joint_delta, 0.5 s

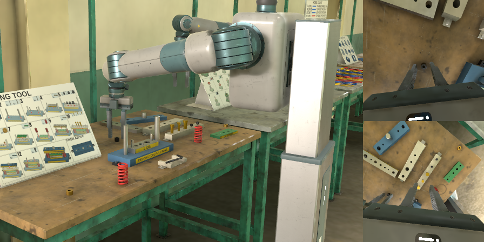R joints 83 60 -75 119 -89 99 -48, 516 -333 229, 0 0 -100, -96 -28 0, 41. L joints 78 -6 -97 50 84 -78 -16, 692 -99 26, 0 0 -100, -96 -28 0, 44. Torso joints 740. Base. Camera -402 1490 579, 43 -87 -24, -89 -45 3

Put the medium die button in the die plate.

L500498500497500499498456 B500500500
